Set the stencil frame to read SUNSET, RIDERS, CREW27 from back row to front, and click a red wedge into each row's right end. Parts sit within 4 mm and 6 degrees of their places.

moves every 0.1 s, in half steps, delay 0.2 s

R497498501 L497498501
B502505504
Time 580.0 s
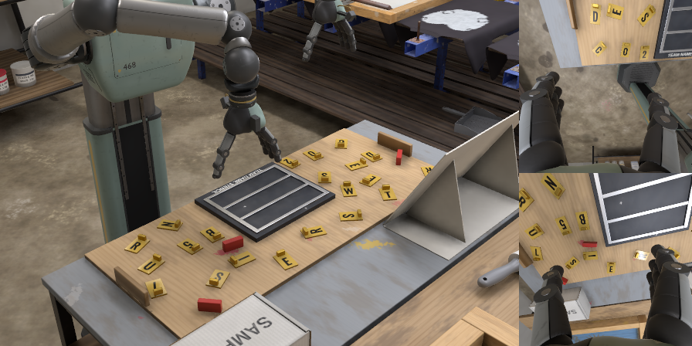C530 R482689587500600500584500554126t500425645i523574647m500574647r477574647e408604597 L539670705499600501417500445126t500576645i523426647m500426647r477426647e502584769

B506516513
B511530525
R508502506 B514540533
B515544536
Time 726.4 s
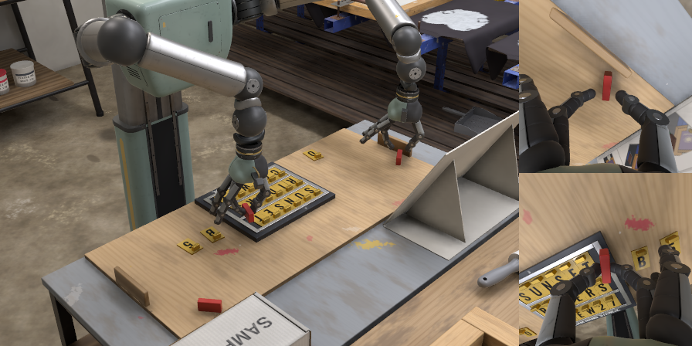C530 R483724592495600497412495453008t500487644i523582644m500512646r477580645e423614584 L588730673495600503596506473029t500524645i523399630m500478646r477398629e566627733

R502516510501476498500
R498512504501490498500
R496508500
hold
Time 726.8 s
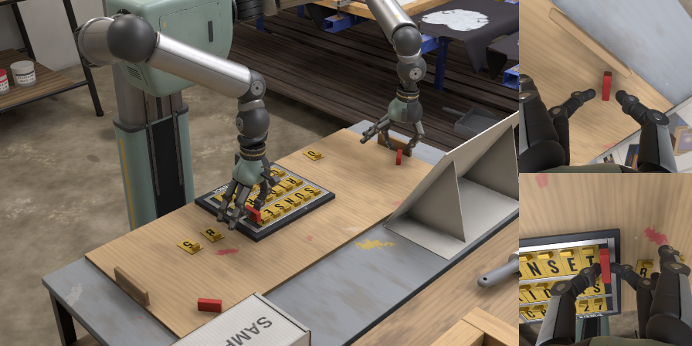C530 R484727594496600496425495435008t500487644i523582644m500512646r477580645e426615584 L588730673495600503596506473029t500524645i523399630m500478646r477398629e566627733

hold
R497498501500500500500
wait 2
R497504501499500497500 L497512501t500497500m500503500
R496510503497500496500 L496526498t500496500m500504500
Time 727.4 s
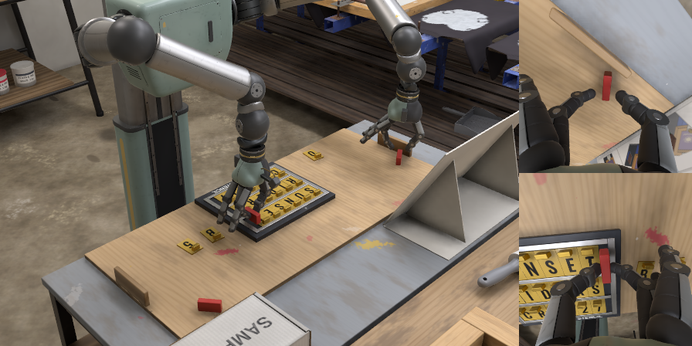C530 R484728594496600496425495434008t500487644i523582644m500512646r477580645e426615584 L588730673495600503596506473029t500524645i523399630m500478646r477398629e566627733

R496512503 L496526498499500502500t500496500m500504500
R497508501 L498520499t500496500m500504500
R497506501 L497512501t500496500m500504500e503520495
R497508501 L496506500t500496500m500504500e503522495
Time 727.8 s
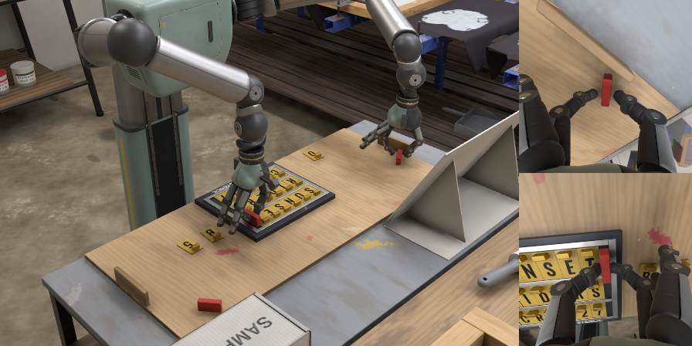C530 R484730594498600495425495434008t500487644i523582644m500512646r477580645e426617584 L589735672494600503596507473021t500521645i523399630m500482646r477398629e566630732

R496510500 Lt500496500m500504500
R497510501 L497498501t500496500m500504500
R496512500 Lt500496500m500504500
R496516500 Lt500496500m500505500
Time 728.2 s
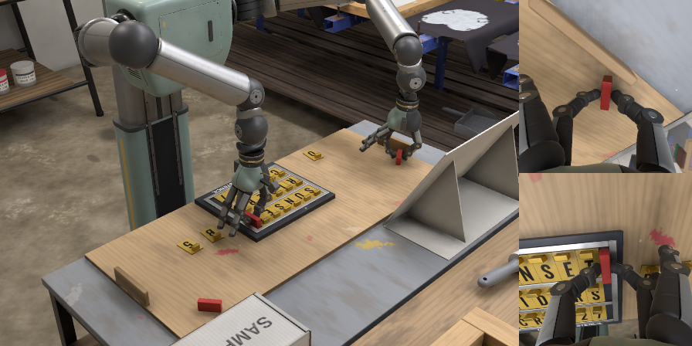C530 R484732594498600495425495435007t500487644i523582644m500512646r477580645e426618584 L588737672494600503596507473013t500516645i523399630m500486646r477398629e567633732

R496520500 Lt500494498i500500499m500511496r500501501
R496522498 Lt500487494i500503502m500522489r500503503
R496522500 Lt500480490i500506505m500530482r500505505
Lt500481490i500506505r500506505
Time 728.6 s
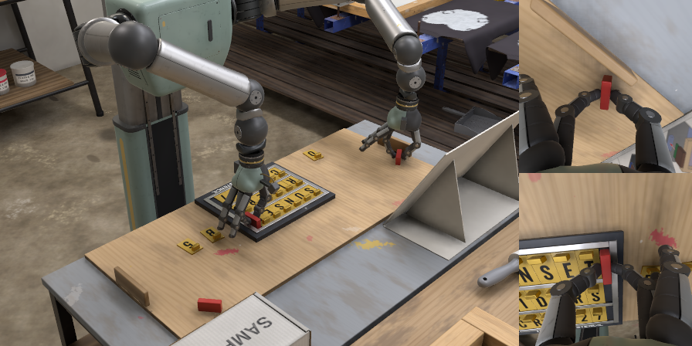C530 R485732594498600495425495435007t500488643i523582644m500513645r477580645e427618584 L588736672494600503596507473009t500515645i523402633m500488646r477399630e567633732

Lt500480490i500505503m500530483r500506505
Li500504502r500506505
Li500503502r500507505
Li500507504
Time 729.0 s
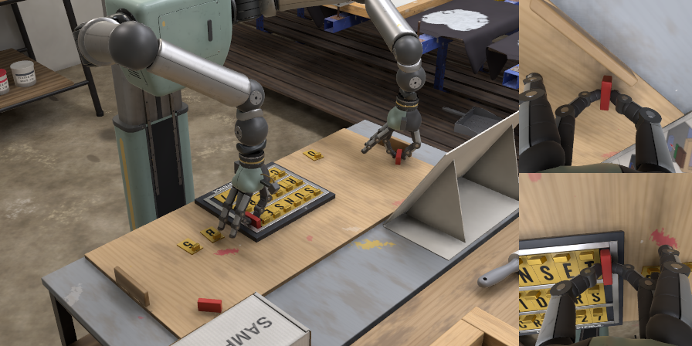C530 R485732594498600495425495435007t500489643i523582644m500513645r477580645e427618584 L588737672494600503596507473008t500514644i523410639m500489646r477405636e567633732

L499498497r500505503
Li500505503r500505503
Li500504502r500506503
hold
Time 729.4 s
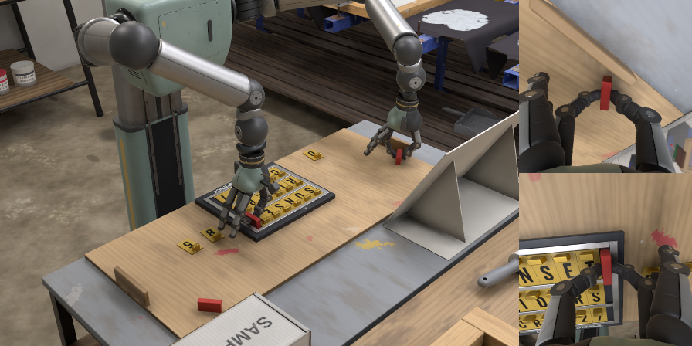C530 R485732594498600495425495435007t500489643i523582644m500513645r477580645e427618584 L588737672494600503596507473008t500514644i523416642m500489646r477412640e567633732

Lr500505502
Li500503501r500505502
R494516499 Lr500505502
R494508499
R496502500 Li500502501
R496498500
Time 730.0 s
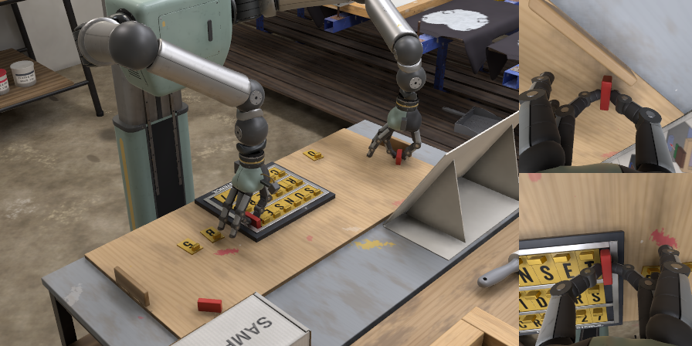C530 R485732594498600495425495434007t500488643i523582644m500513645r477580645e427618584 L588737672494600503596507473008t500514644i523421644m500489646r477421644e567633732

R496496500
R496496500
hold
L497498501
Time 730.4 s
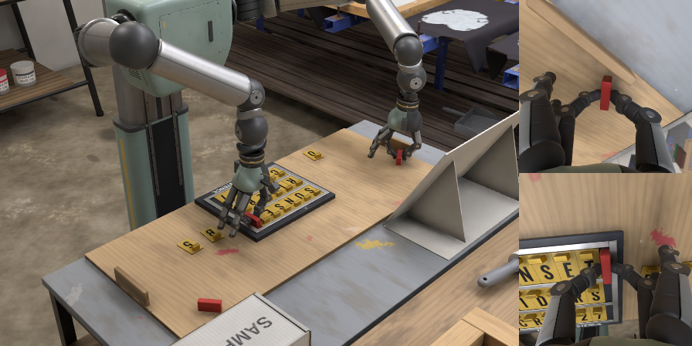C530 R484732594498600495425495434008t500487644i523582644m500513646r477580645e426618584 L588737672494600503596507473008t500514644i523422645m500489646r477422645e567633732

hold
Rt500510496m500484494 L497492501
Rt500501500m500499500 L497482501
R497500501t500499500m500501500 L496468500
L496456500
Rt500499499m500500499 L488454497
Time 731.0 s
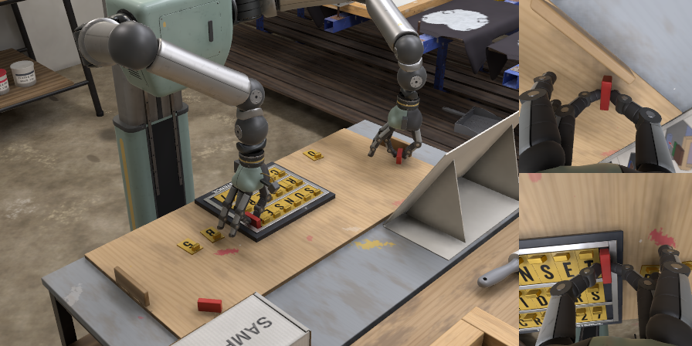C530 R484732594498600495425495435010t500486644i523582644m500514646r477580645e426618584 L589734672494600503596507473008t500514644i523422645m500489646r477422645e566631733

Rm500500499 L477456489502496501500
R496494500t500495500i500501499m500504500r500501499 L456468476502488501500
R496486498t500490500i500511493m500508500r500512493 L430484462501482498500
R496476498t500491501i500516490r500514492 L404494449501478498500e497498465
